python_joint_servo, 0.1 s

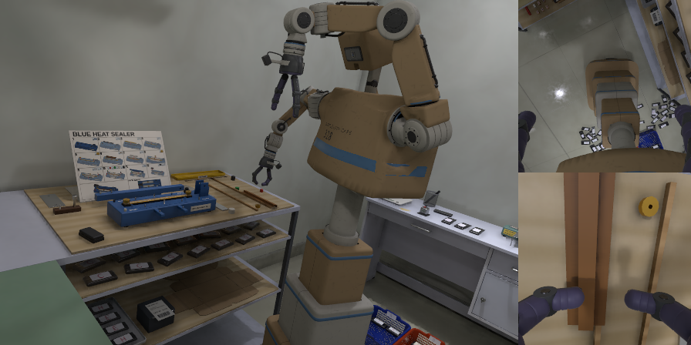R joints 74 115 -126 108 -27 2 52, 111 -564 86, 24 10 -97, 88 40 26, 33, tips 0 -25 130, 0 24 130. L joints 158 -8 -130 80 -49 75 -88, 342 60 523, 0 0 -100, 0 -100 0, 126, tips 0 75 146, 0 -74 147. Torso joints 654. Base. Camera 790 999 600, -38 -89 -25, -92 35 15
right.servo_j([1.285, 2.003, -2.202, 1.879, -0.466, 0.031, 0.915])
right.gripper.move(0.033)
right.move_thumb(0.000, -0.025, 0.130)
right.move_index(0.000, 0.024, 0.130)
left.servo_j([2.764, -0.139, -2.269, 1.402, -0.847, 1.300, -1.536])
left.gripper.move(0.126)
left.move_thumb(0.000, 0.075, 0.146)
left.move_index(0.000, -0.074, 0.147)
torso.move(0.654)
base.move(0.000, 0.000, 0.000)

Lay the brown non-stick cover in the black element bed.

right.servo_j([1.299, 1.977, -2.246, 1.857, -0.435, 0.027, 0.917])
right.move_thumb(0.000, -0.026, 0.130)
right.move_index(0.000, 0.024, 0.131)
left.servo_j([2.764, -0.141, -2.269, 1.399, -0.846, 1.302, -1.535])
